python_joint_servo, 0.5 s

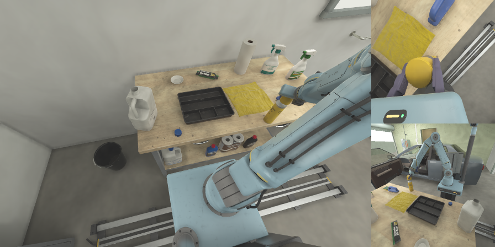R joints 81 21 25 123 72 3 88, 348 -423 196, 46 -40 -79, -65 -76 1, 43. Torso joints 486. Base. Camera 9 169 679, 54 -13 -83, -23 -97 0
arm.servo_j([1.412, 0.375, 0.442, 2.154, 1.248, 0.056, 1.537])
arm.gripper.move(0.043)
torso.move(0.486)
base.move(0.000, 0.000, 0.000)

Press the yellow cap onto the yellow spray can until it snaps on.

arm.servo_j([1.682, 0.538, 0.807, 2.170, 1.204, -0.199, 1.620])
arm.gripper.move(0.034)
